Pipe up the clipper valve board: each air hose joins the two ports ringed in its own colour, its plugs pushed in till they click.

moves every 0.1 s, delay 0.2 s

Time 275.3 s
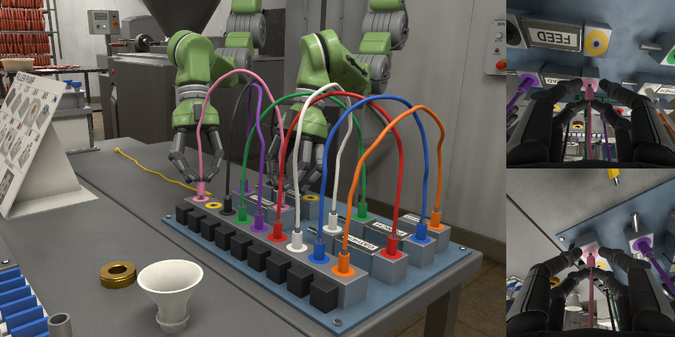C516 R476568459508594466596501527023t518481647i518519647m482510646r482491646e488520555 L520568447477594475571499430023t518520647i518481647m482489646r482508646e572523529

L500503501
hold
hold
hold
R501503502 L501504502
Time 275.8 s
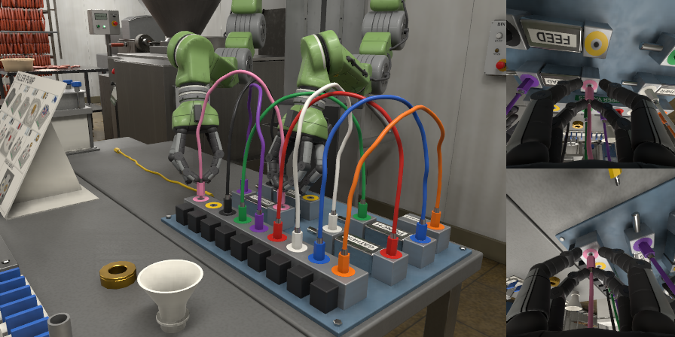C516 R476568459508594466596501527023t518481647i518519647m482510646r482491646e488520555 L520568447477594474571499430023t518520647i518481647m482489646r482508646e572523529

R501504502 L501507502
L501510502
L501514503
L502516503
R501504501 L502518504
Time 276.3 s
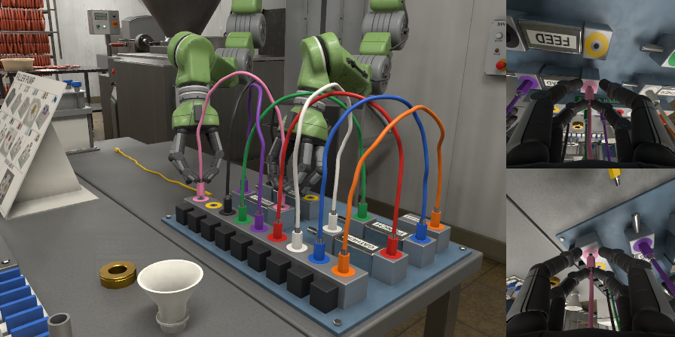C516 R476569459508593465596501527023t518481647i518519647m482510646r482491646e488520555 L520569447476594474571498430023t518520647i518481647m482489646r482508646e573524530

L502519504
L502515503
R501505500
R501508501 L501512503
R501511501 L501509502
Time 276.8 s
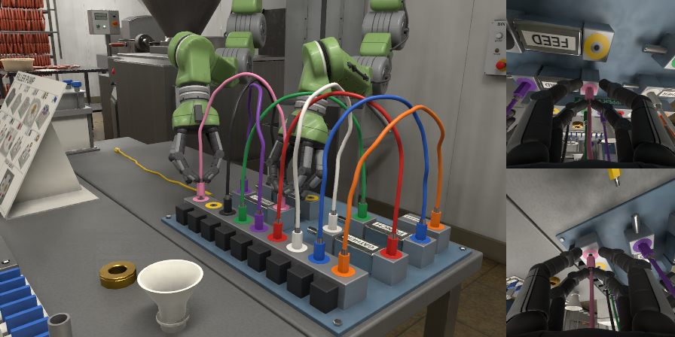C516 R476569459508593465596502527023t518481647i518519647m482510646r482491646e488520555 L520571447475593473571498430023t518520647i518481647m482489646r482508646e573525530

R501515502 L501504502
R501517503 L500500501
R501518504 L500499501
R501518505 L500498501
L500497501
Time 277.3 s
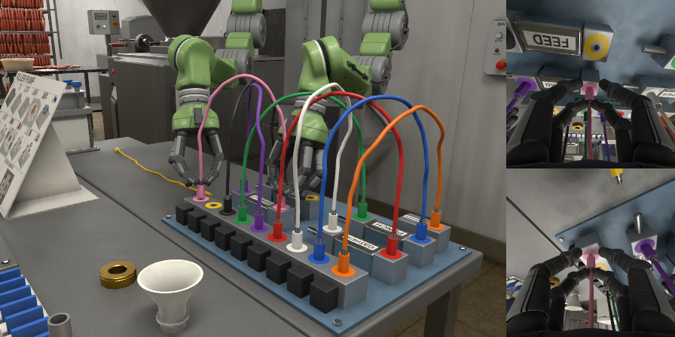C516 R476571459508593464596502527023t518481647i518519647m482510646r482491646e488521556 L520571447476594474571499430023t518520647i518481647m482489646r482508646e573524529

R501513503
R501509503
R501504502
R501500501
R501497501
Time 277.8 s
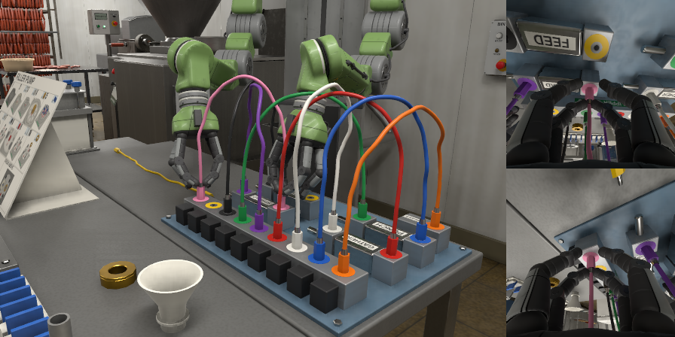C516 R476571459509593464596501527023t518481647i518519647m482510646r482491646e488521556 L520571447477594475571499430023t518520647i518481647m482489646r482508646e572524529

hold
R501497501
hold
hold
Rt500502500i500498500m500477486r500523486 Lt500497500i500502500m500522487r500477484
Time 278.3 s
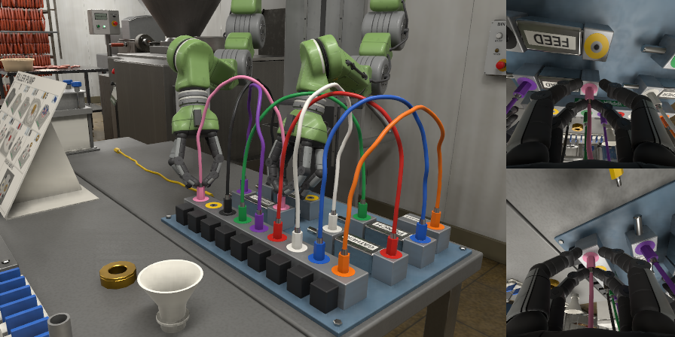C516 R476571459508594467596501527023t518481647i518519647m482510646r482491646e488521555 L520571447477594475571499430023t518520647i518481647m482489646r482508646e573524529

Rm500510500r500489500 L501498502m500492500r500513500
R501498501i500498500m500511500r500487500 L501499502t500498500m500491501r500515500
R501499501m500512501r500486501 Lm500489501r500515500
R500499503i500499500m500506501r500494501 L501499502m500495501r500506501
R500496503m500499501r500501501 L501496502m500501500r500498500
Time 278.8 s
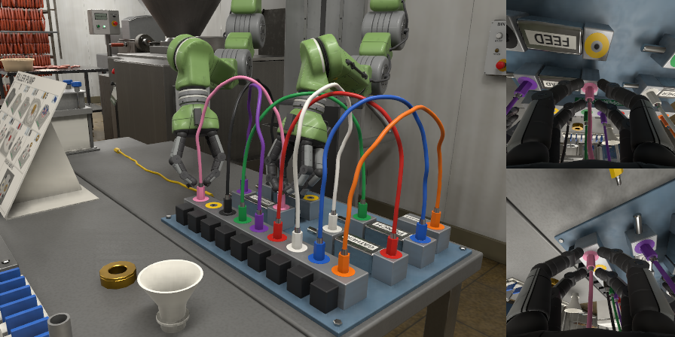C516 R476570459508594466596501527019t518483647i518517647m482520646r482479646e488521555 L520570448477594475571499430018t518517646i518483647m482480647r482521646e573524529

R499487503m500497500r500504500 L502488502
R499478505m500497500 L504477504r500496500
R499466506 L504466505
R499456506 L503457505
R499449504r500501500e497479491 L502450503e497493494
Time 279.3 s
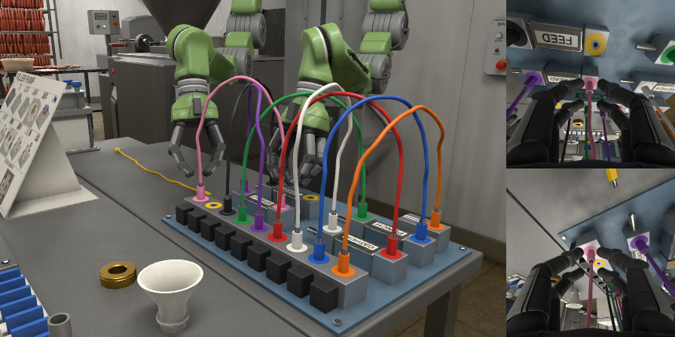C516 R475561461509594466596501527018t518483647i518517647m482518647r482482647e488519556 L521561449477594475571499430018t518517647i518483647m482482646r482517646e573522530

R499445501 L501445501
R500443499 L499443499501500500500
R500442499501500499500 L498442499
R500444499 L499445500
R499449500 L500449501
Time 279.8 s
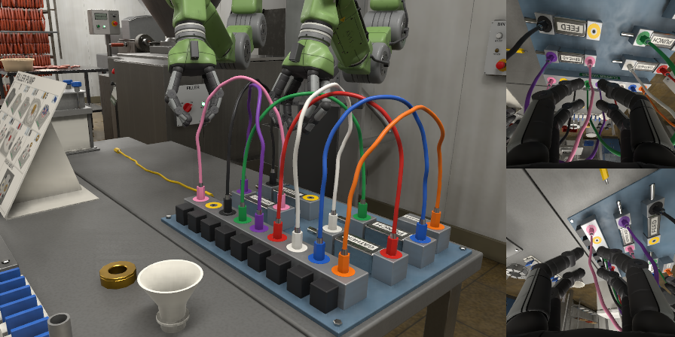C516 R475530461509594466596500526018t518483647i518517647m482517647r482483647e486507550 L521531449476594475571499430018t518517647i518483647m482483646r482517646e569513523

R500459501 L500459502
R500472501 L500471501
R501484501 L500484501
R500493501
L500499501500500501500
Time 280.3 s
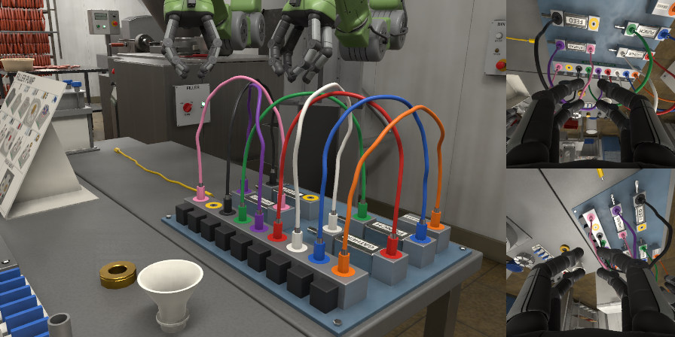C516 R475515461509594467596500526018t518483647i518517647m482517647r482483647e485497545 L521515449477594475571499430018t518517647i518483647m482483646r482517646e566502518

hold
R501500501 Le502490504
hold
hold
Le501492502
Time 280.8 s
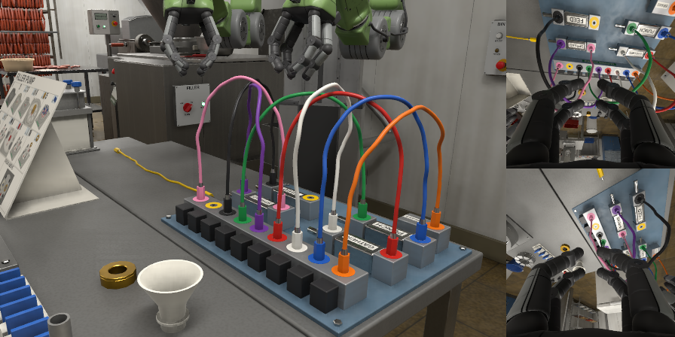C516 R475515461509594467596500527018t518483647i518517647m482517647r482483647e485496545 L521515449476594475571500430018t518517647i518483647m482483646r482517646e567501519

Le501492502
Le501492502
B500499497
B502497487
B504493472
B506489457
B507486445
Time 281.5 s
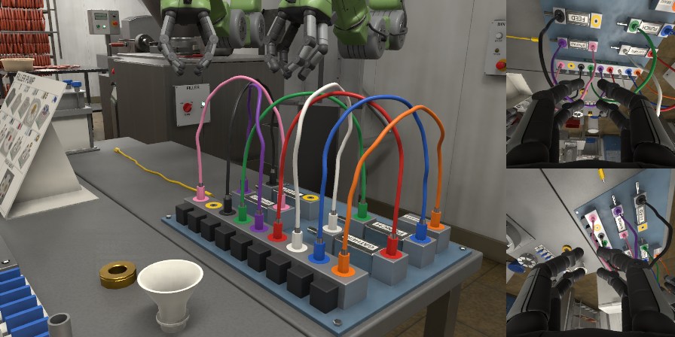C516 R469514463508594467597500523018t518483647i518517647m482517647r482483647e482496547 L515515450475594476569500427018t518517647i518483647m482483646r482517646e562501518

B508483436
B508481428
B509480424
B509481423
B509481426
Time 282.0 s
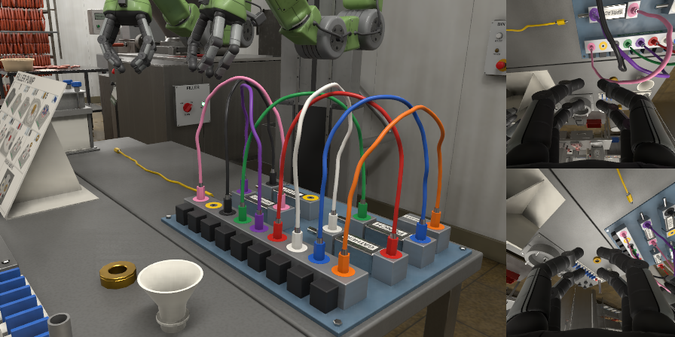C516 R430515485500594466600500500018t518483647i518517647m482517647r482483647e463496564 L471515461470594483550500413018t518517647i518483647m482483646r482517646e535501517

B508483431
B507485440
B505488451
B504490465
B503494479
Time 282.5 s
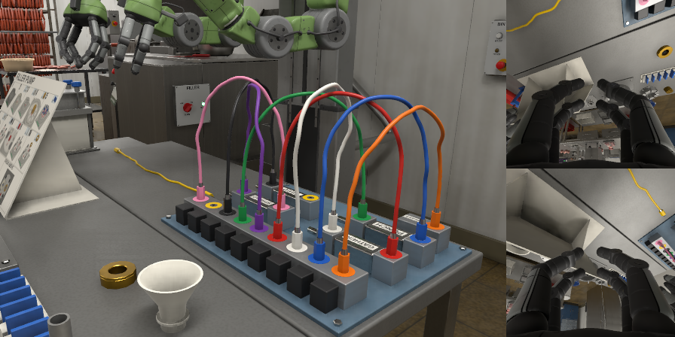C516 R397515518492594466597500475018t518483647i518517647m482517647r482483647e449496585 L431515485467594490527500404018t518517647i518483647m482483646r482517646e508501522

hold
hold
hold
hold
hold
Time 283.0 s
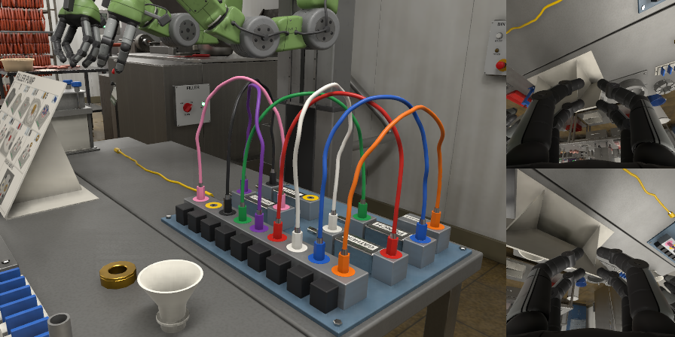C516 R395515521491594467596500473018t518483647i518517647m482517647r482483647e447496588 L428515487466594491525500403018t518517647i518483647m482483646r482517646e503501523

hold
R500502506502499500500 L503502502499502498500
R501505510506497501500 L507505501499504496500
R501510516512495503500 L513511500498507493500
R501514522516492504500 L519515499497510491500
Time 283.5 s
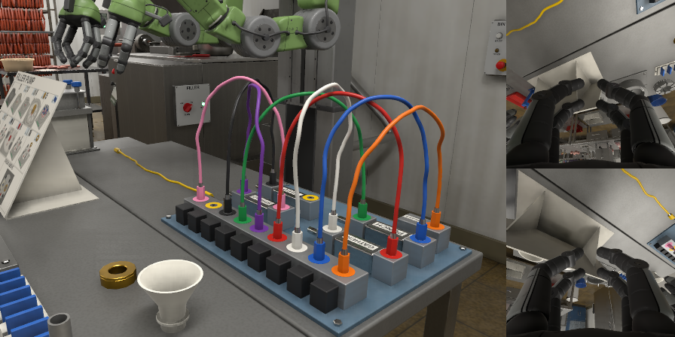C516 R394516523491595470597501475018t518483647i518517647m482517647r482483647e448496589 L429516487469595491522498402018t518517647i518483647m482483646r482517646e504501524

R501519528520490504500 L523520499496513488500
R501521531523489504500 L525522499495515486500
R501523533525489505500 L525524500495516485500
R500523532525489505500 L524524500495516485500
R500523532525489505500 L524524500495516485500
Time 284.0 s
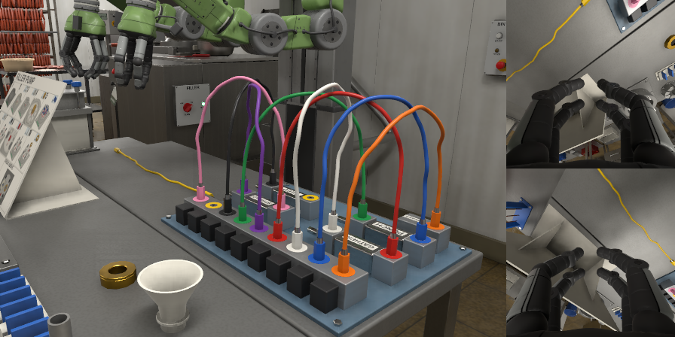C516 R394526538486599503599515495018t518483647i518517647m482517647r482483647e452491590 L440527487487599490497489401018t518517647i518483647m482483646r482517646e509499526

R501523532525489505500 L524524500495516485500
R502524532525489505500 L524524501495516485500
R502525531524489505500e511513502 L524524501495515486500
R502525531524489505500e511517503 L524524501494515486500
R502525531524488505500 L524525501495516485500
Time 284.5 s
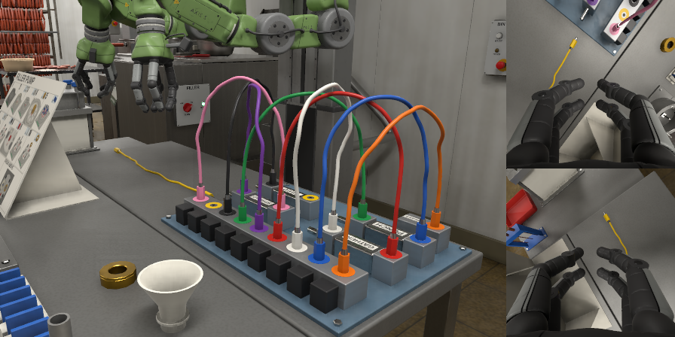C516 R393538555473587541595519523018t518483647i518517647m482517647r482483647e457493591 L453540486510598482466486407018t518517647i518483647m482483646r482517646e514500531

R502526531525488505500 L523524501495516485500
R502527530525489506500 L523525501495516485500
R502527530524489506500 L523525502495516485500
R503526530523489505500 L523525502495515486500
R503525529522490504500 L521523502495514487500
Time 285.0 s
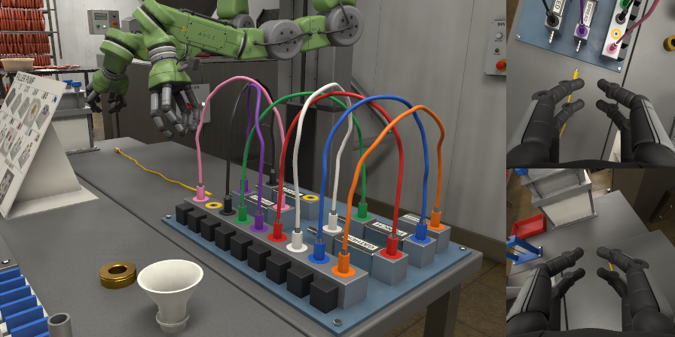C516 R393551572454559566586512549018t518483647i518517647m482517647r482483647e464502595 L466553486528590468437492422018t518517647i518483647m482483646r482517646e519504536

R503522525519491504500 L518520502496512489500e510506507
R502516518514493503500 L513514502497509492500e507503505
R501510511509496502500 L508509501498506495500
R501505505504498501500 L504504501
L502501501
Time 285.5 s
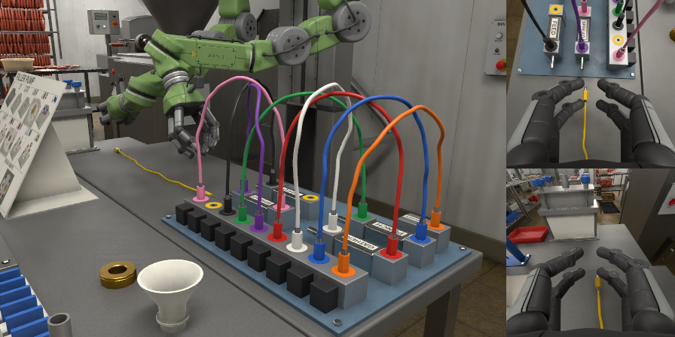C516 R394561583441535573578500562018t518483647i518517647m482517647r482483647e467509598 L474562487536582456423500436018t518517647i518483647m482483646r482517646e524507539

R501499501
hold
hold
hold
R501507501 L501501501
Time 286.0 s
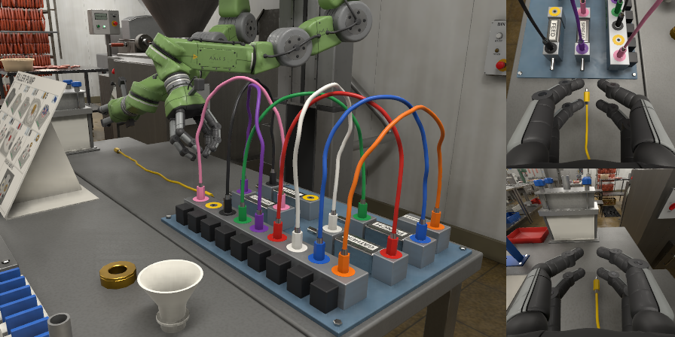C516 R394561584441534573578500563018t518483647i518517647m482517647r482483647e467509599 L474562487536582456423500437018t518517647i518483647m482483646r482517646e524507539

R502516502500501500500 L502502502500499500500
R504529504500502500500 L503504504
R506538505500503500500e495518492 L503504505500498499500
R506539506500503500500 L503504504
R504533504500502500500 L503503503500498500500
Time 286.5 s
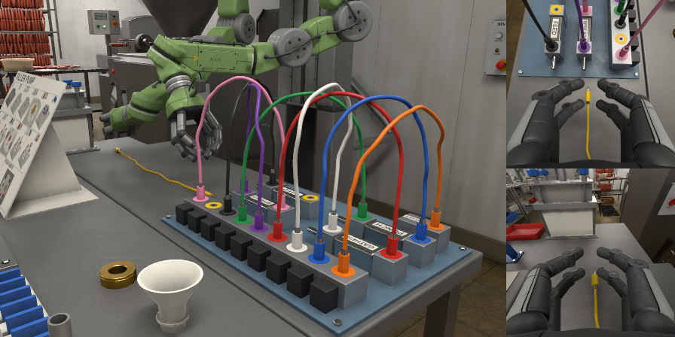C516 R395572585443534575579500561018t518483647i518517647m482517647r482483647e466514596 L475564488537582456424500435018t518517647i518483647m482483646r482517646e525508539

R502522502
R502515502 L502501502
R502508501499500500500
R501504501e501507502 Le499499500
hold
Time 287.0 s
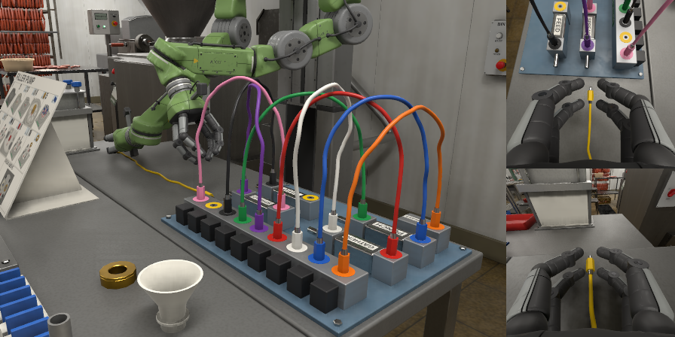C516 R396584586444534576581500559018t518483647i518517647m482517647r482483647e464519593 L475565489538582457425500434018t518517647i518483647m482483646r482517646e525509540

hold
hold
R500500500
hold
hold
R501500501t500503500i500497500m500497500r500503500
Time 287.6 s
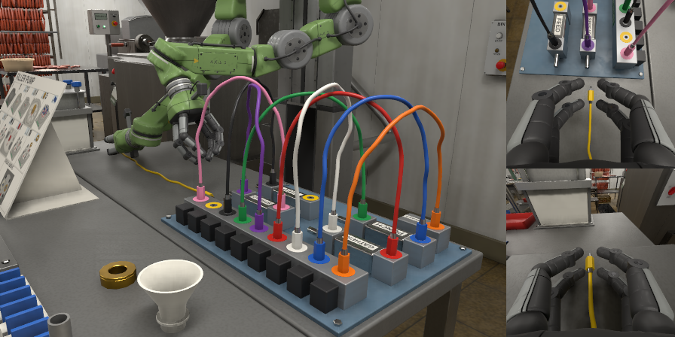C516 R396584586444534576581500559018t518483647i518517647m482518647r482483647e464521594 L475565489538582457425500434018t518517647i518483647m482483646r482517646e525509540

Rt500505500i500495500m500495500r500505500
Rt500505500i500495500m500494500
Rt500505500i500495500m500494500r500505500
Rt500505500i500495500m500493499r500505500
Rt500505500i500495500m500493499r500505500
